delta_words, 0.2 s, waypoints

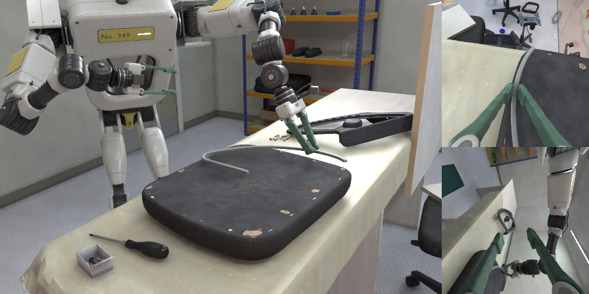R -184 292 1468, 84 20 51, 13 -98 18, 55. L 261 471 1241, 42 86 -30, -60 2 -80, 9. Camera 580, -1 34 94, 100 4 0

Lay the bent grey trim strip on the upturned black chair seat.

R right 15 down 10 away 9 tipaway 8 cw 2 tipleft 4 L down 13 tipaway 0 open 27
